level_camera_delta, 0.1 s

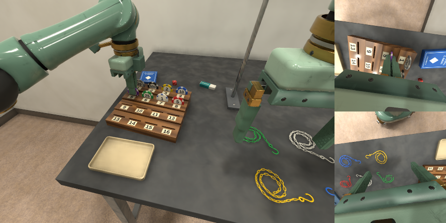R 170 178 146, 0 100 0, -100 0 10, 110. L -110 272 413, 0 100 1, 31 -1 95, 2. Camera 325, 0 66 75, 100 0 0

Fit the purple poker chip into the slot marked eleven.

R500500500 L501484499500500500498
